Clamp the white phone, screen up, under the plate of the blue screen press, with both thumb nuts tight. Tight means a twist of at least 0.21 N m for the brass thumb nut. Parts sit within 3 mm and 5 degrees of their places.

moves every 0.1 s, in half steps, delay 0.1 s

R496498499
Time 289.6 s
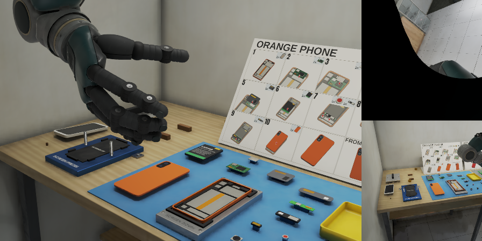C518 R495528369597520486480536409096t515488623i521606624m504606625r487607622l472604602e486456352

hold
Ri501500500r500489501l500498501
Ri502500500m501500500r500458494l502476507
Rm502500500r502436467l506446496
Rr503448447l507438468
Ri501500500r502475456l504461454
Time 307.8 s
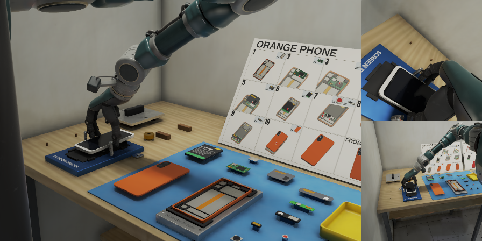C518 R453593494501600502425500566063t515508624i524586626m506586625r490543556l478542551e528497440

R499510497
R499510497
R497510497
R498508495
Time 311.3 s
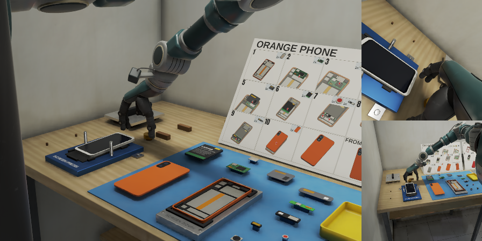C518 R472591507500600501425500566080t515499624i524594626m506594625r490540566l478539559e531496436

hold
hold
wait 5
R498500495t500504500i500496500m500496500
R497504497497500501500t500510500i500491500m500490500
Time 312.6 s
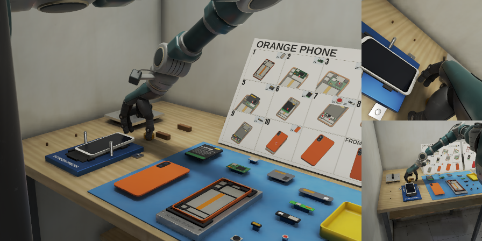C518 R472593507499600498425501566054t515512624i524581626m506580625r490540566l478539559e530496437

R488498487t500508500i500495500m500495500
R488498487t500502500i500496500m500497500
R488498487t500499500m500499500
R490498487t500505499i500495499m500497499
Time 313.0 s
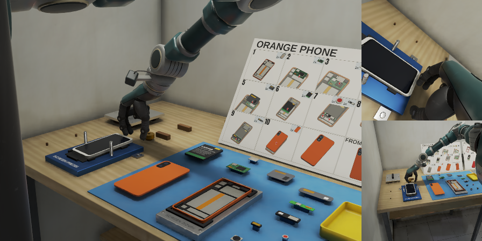C518 R470593505499600499425500567039t515520625i524573626m506574625r490540566l478539559e530496437

R490498487t501513498i499493499m500494499r500500497l501500497
R490498487t501516497i499492498m500492498
R490498487t500497501i500503501m500501501r500500501l500500501
R490498487i501507501m500504501r500500502l500500502
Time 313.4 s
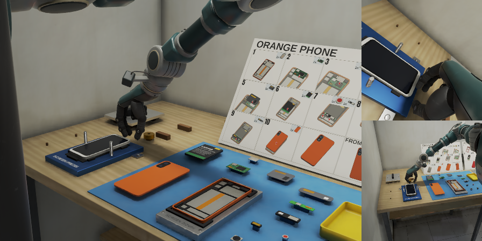C518 R468593503499600498425501567020t516532622i523566624m506567624r490540563l479539557e530496436

R488498487i501509501
R488498487i501505500r500500501l500500501
R489498489t500499500i500501500
R494496493i500498500
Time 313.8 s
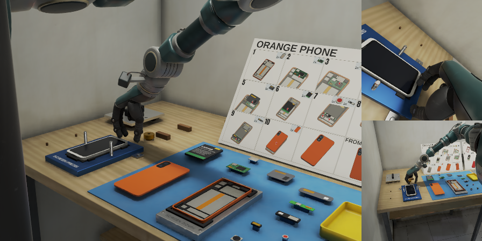C518 R467593501499600498425501566037t515521625i524575625m506572625r490540566l479539559e530496436

R499492497
R502492501
hold
hold
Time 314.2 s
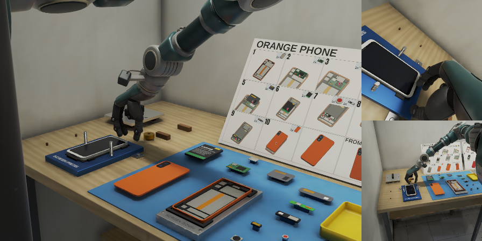C518 R467592501499600498425500566036t515521625i524572625m506572625r490540566l478539560e531496436

R498498495
hold
R499484497
R499462502501500498500
R496442520507500494500
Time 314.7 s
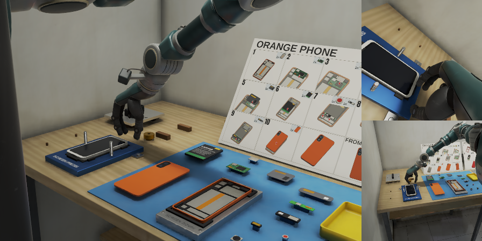C518 R467590501499600498425501566036t515521625i524572625m506572625r490540566l478539560e531496435

R494432543513500488500
R492438570520500482500
R492452591524500477500
R491472604527500476500
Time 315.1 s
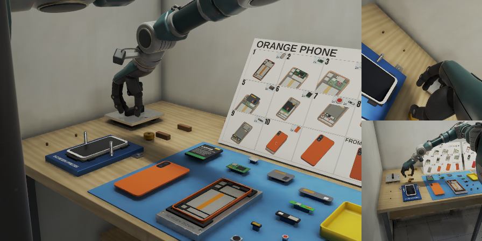C518 R466578512508599509425500566036t515521625i524572625m506572625r490540566l478539560e531495435

R490486608529502475500
R490496608530502473500
R491500608530500473500e439514566
R493506598529500475500e437514561
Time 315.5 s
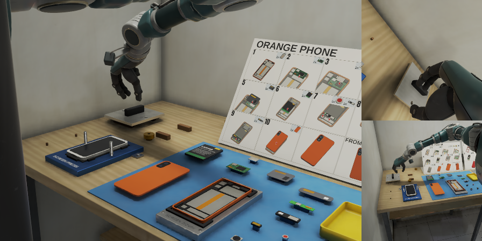C518 R465576536525593527426501567036t515521625i524572625m506572625r490540566l478539560e522498446

R495512584526500478500e441514552
R496524559519500484500
R497528540513500490500
R498522521507498494500
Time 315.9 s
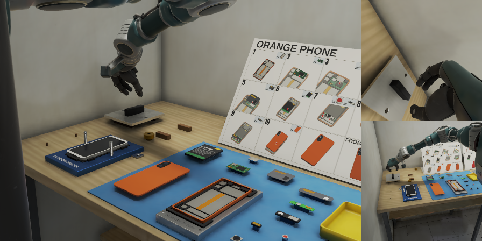C518 R464579552537584541426500567036t515521625i524572625m506572625r490540566l478539560e511501456

R498510506
R501500498503500499500
hold
hold
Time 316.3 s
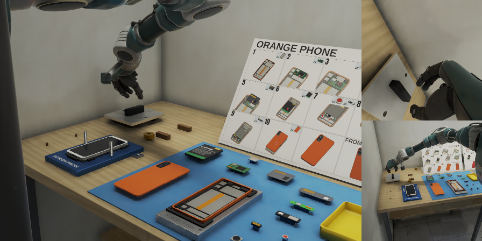C518 R464581555538582543425500566036t515521625i524572625m506572625r490540566l478539560e508502458

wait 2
R497506497
R496512499500498500500
R494518500
R494522500500498500500
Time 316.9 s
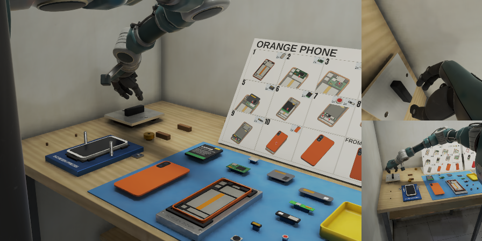C518 R463582555538582543425500566036t515521625i524572625m506572625r490540566l478539560e508503459

R494526498
R499528497
R499526497
R499522497
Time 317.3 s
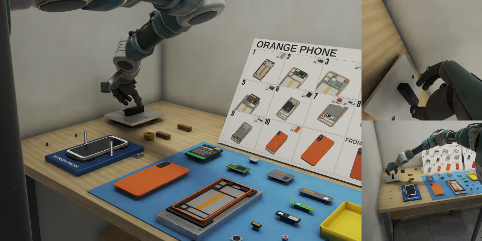C518 R463588555538582543424500566036t515521625i524572625m506572625r490540566l478539560e505505460

R499516497
R500510496
R500504496
hold
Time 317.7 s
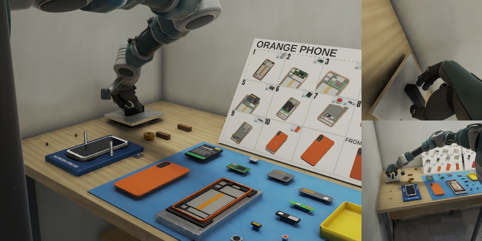C518 R462592555537582543424500566036t515521625i524572625m506572625r490540566l478539560e504507460

R499498497
hold
Rt500503500i500497500m500497500
Rt500506500i500495500m500495500
Ri500495500m500495500
Rt500505500i500495500m500495500
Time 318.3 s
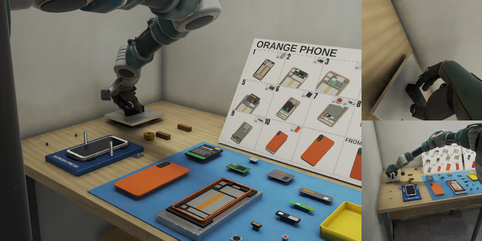C518 R463592555537582543424500565031t515524625i524570625m506570625r490540566l478539560e504508460

Rt500505500i500495500m500495500
Rt500505500i500495500m500495500
Rt500505500i500495500m500495500
Rt500505500i500495500m500495500
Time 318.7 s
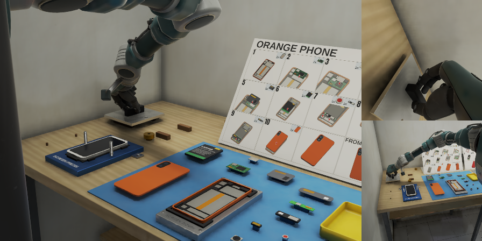C518 R463592555537582543424500566019t515530625i524564625m506564625r490540566l478539560e504508460

Rt500505500i500495500m500495500
Rt500505498i500497499m500497499
Rt501517494i498492497m500493496r500501498l501500498
Rt503528488i497487495m499488493r500500497
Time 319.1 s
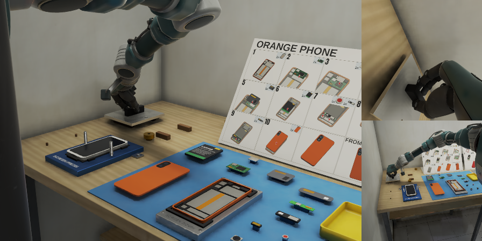C518 R462592555537582543424500565013t515533625i524561626m506561626r490540566l478539560e504508460

R500496496t503530486i497485494m499486493l501500497
R500490496t503530487i498485494m499485493r500500497l501500497
R498480495r500500497
R496462488t503529487i498484494r500500497l500500498
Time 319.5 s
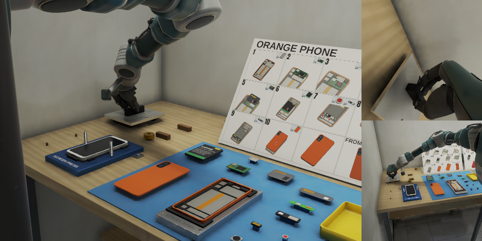C518 R463592555538582543424500566010t515535624i524560625m506560625r490540562l479539556e504507460

R492448476r500500497l500500498
R490436455
R483436435i497485494r500501497l500501498
R480444419
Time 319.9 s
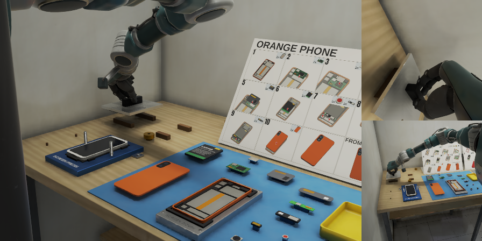C518 R461582549537582543424500565010t516535624i524560625m507560625r491540559l479539554e509503457

R477458411501500498500
R477474407r499501498l500501498
R476488404
R476496402
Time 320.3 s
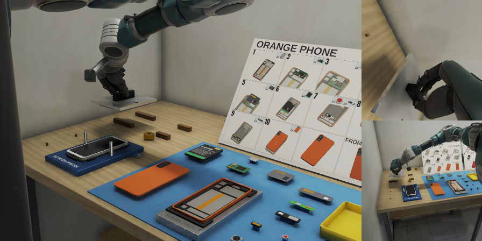C518 R457574532538582543424500565010t516535624i524560625m507560625r490541557l479541552e518500450

R474498402r500502499l500501499
R474500402
R474500402
R476502404500502500500
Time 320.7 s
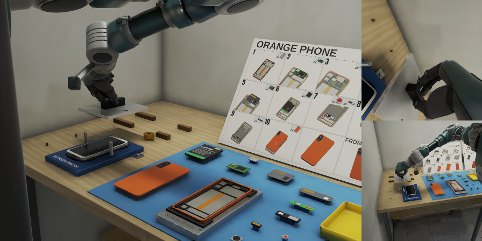C518 R453574512538582543424500565010t516535624i524560625m507560625r490543556l478542550e523499446

R477504407
R479514418
R483520433
R487524452
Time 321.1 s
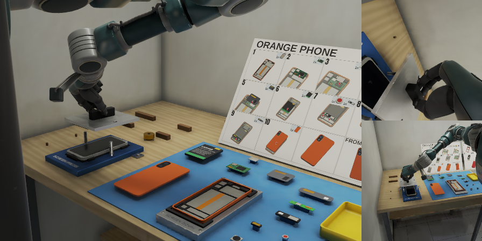C518 R449577495538582543425500566010t516535624i524560625m506560625r490543556l478542550e524499445

R492518467
R495510481
R497502490
hold
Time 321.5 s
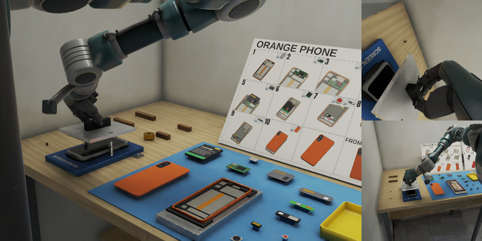C518 R448580489538582543425501566010t516535624i524560625m506560625r490543556l478542550e522501446

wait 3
R501496498
hold
hold
R499498497
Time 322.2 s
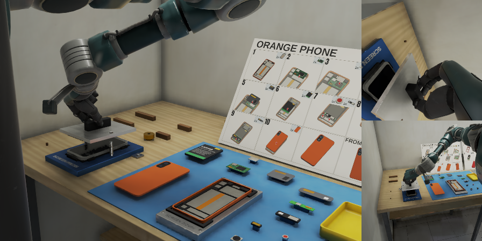C518 R448580489538582543425501566010t516535624i524560625m506560625r490543556l478542550e522501446

hold
hold
R496500494503498499500
R495504491507498498500
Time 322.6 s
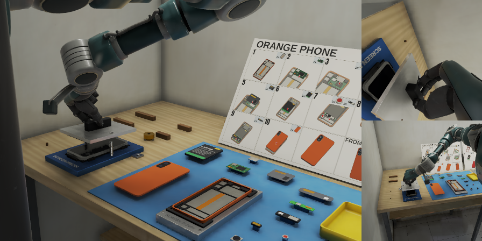C518 R448580489538582543425501566010t516535624i524560625m506560625r490543556l478542550e522501446

R496506490508498497500
R497504490508498497500
hold
hold
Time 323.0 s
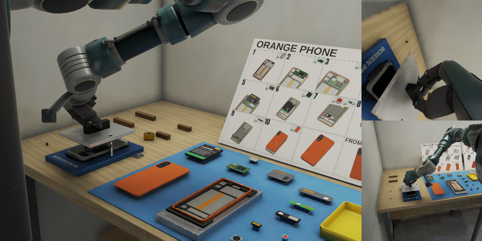C518 R447582488539579547424499565010t516535624i524560625m506560625r490543556l478542550e521502447

hold
hold
R499502497
R499506497
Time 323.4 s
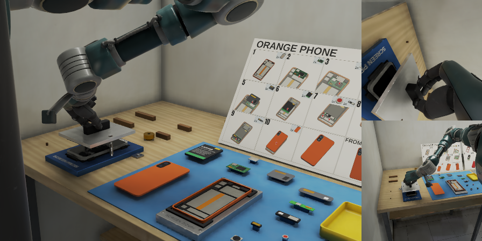C518 R448582488539579547424499565010t516535624i524560625m506560625r490543556l478542550e521503447

R498510495
R498508495
R500510496e493500506
R500508496503500499500
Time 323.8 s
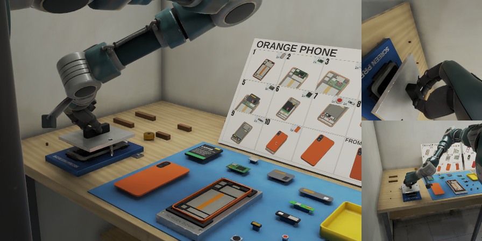C518 R447584488539579547424499565010t516535624i524560625m506560625r490543556l478542550e520503448

R499508497
R500510496
R499510497
R499508497
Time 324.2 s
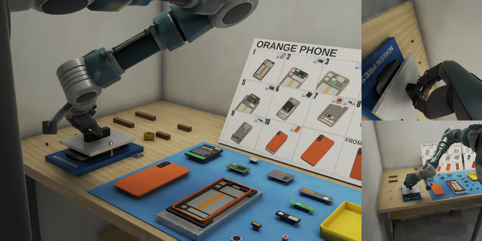C518 R448587488539578548424499565010t516535624i524560625m506560625r490543556l478542550e519504449

R499508497500500500500
R500510496
R500508496
R500504496
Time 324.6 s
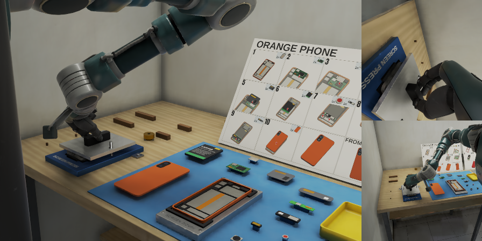C518 R448589488539579548424499565010t516535624i524560625m506560625r490543556l478542550e518505450

R499496497
hold
hold
hold
hold
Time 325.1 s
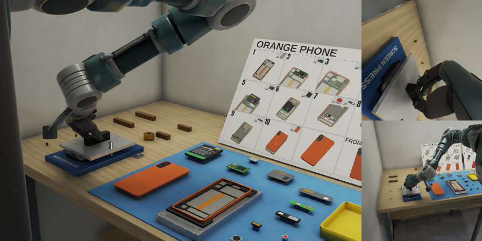C518 R447589488539579548424499565010t516535624i524560625m506560625r490543556l478542550e518505450

hold
R499500497t503521492i498489496m499489495
Rt501506498i499497499m500497499
Rt500499500i500501500m500501500
Rt500499500i500502500m500501500
Rt500499500i500502500m500502500
Rt500498500i500502500m500502500
Rt500494500i500506500m500506500r500499502l500499501
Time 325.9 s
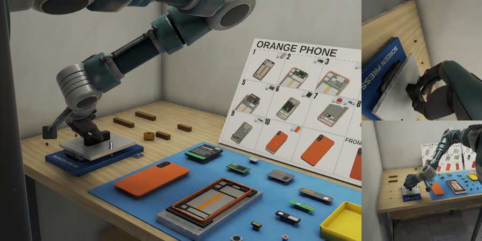C518 R447589488539579548424499565015t515532624i524562625m506562626r490543556l478542550e518505450

Rt500488500i500511500m500511500r500498504l500499503
Rt500488500i500511500m500512500l501498506
Rm500508500r500499506l500499504
Rr500499505
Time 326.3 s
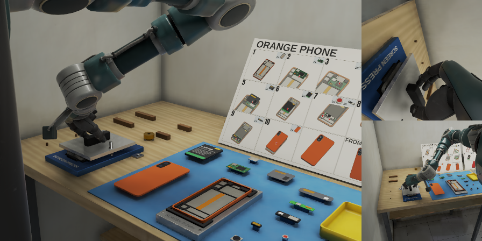C518 R447589488539579548424499565038t515521624i524573625m506574626r490541559l478540555e518505450

Rr500500504l500500502
Rr500500502
Rr500500502
R501494498l501500502
R503476499499500502500r500500502
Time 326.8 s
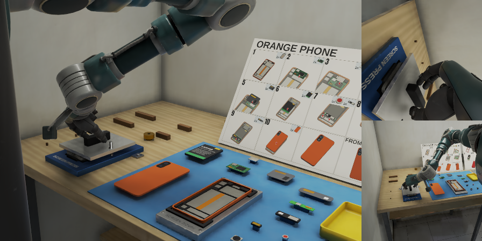C518 R447589488539579548424499565042t515518624i524575625m506575626r490541564l478540557e518505450

R509458504498504506500
R523452518494512515500l500499501
R539456533490518524500
R551470544488524530500
